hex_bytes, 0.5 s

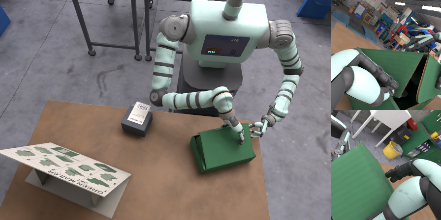R 335 885 417, 6 100 -6, 65 -8 -76, 81, tips 14 -14 102, 18 88 105, 3 90 105. L 418 925 457, -100 9 0, 0 1 100, 0, tips 9 -35 102, 18 -37 104, 4 -42 106. Base. Camera 1023, 4 86 52, 100 -4 0

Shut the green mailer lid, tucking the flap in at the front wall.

7EC8258348077FE80016B7EB83480B800800800800800800800800800800800800FFF800800800800800800800800800800800800
